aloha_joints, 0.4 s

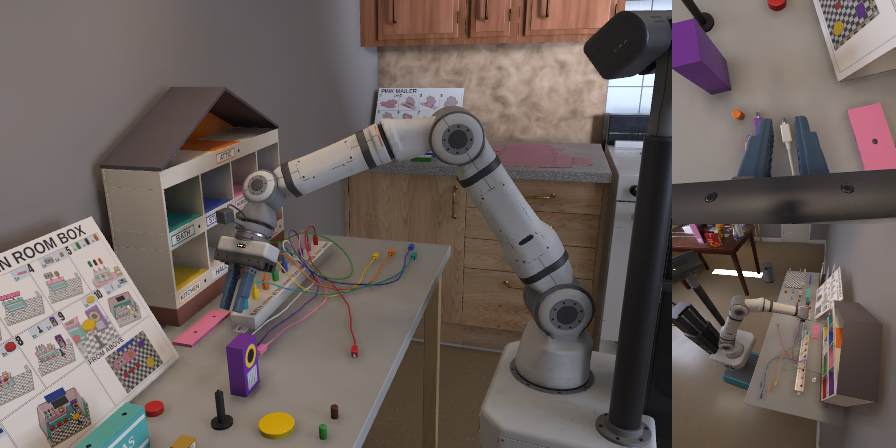R joints -23 27 85 38 58 -82, 595 349 94, 3 57 -82, 100 -5 0, 19. Torso joints 318. Base. Camera -14 1152 562, 42 -86 -31, -90 -43 -3
[-0.396, 0.470, 1.476, 0.656, 1.014, -1.427, 0.17, 0.318, 0.000, 0.000, 0.000]

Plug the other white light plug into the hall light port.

[-0.388, 0.521, 1.481, 0.681, 1.026, -1.548, 0.17, 0.318, 0.000, 0.000, 0.000]
